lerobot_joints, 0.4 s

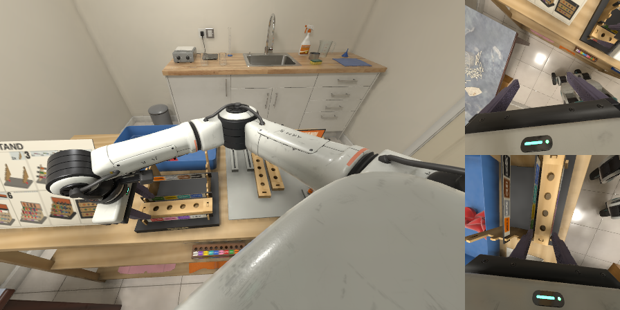R joints 80 2 -88 84 -114 97 23, 474 24 111, 22 -14 -97, -82 52 -26, 51. L joints 115 67 -87 110 -71 110 -133, 380 330 324, 0 0 -100, 0 -100 0, 128. Torso joints 390. Base. Head -37 45. Camera 135 -49 562, 56 -43 -71, -60 -80 0
{"right_j1.pos": 80.1, "right_j2.pos": 2.3, "right_j3.pos": -88.1, "right_j4.pos": 84.3, "right_j5.pos": -113.6, "right_j6.pos": 96.7, "right_j7.pos": 23.4, "right_grip.pos": 40, "left_j1.pos": 114.8, "left_j2.pos": 67.5, "left_j3.pos": -87.4, "left_j4.pos": 110.4, "left_j5.pos": -71.3, "left_j6.pos": 110.2, "left_j7.pos": -133.4, "left_grip.pos": 100, "t1.pos": 390.4, "forward.pos": 0.0, "left.pos": 0.0, "turn_left.pos": 0.0, "pan.pos": -37.1, "tilt.pos": 45.0}

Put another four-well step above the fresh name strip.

{"right_j1.pos": 81.1, "right_j2.pos": 10.7, "right_j3.pos": -87.2, "right_j4.pos": 96.9, "right_j5.pos": -111.2, "right_j6.pos": 97.6, "right_j7.pos": 18.9, "right_grip.pos": 40, "left_j1.pos": 114.9, "left_j2.pos": 67.5, "left_j3.pos": -87.4, "left_j4.pos": 110.5, "left_j5.pos": -71.3, "left_j6.pos": 110.2, "left_j7.pos": -133.3, "left_grip.pos": 100, "t1.pos": 390.4, "forward.pos": -0.2, "left.pos": 0.0, "turn_left.pos": 0.0, "pan.pos": -37.0, "tilt.pos": 45.0}
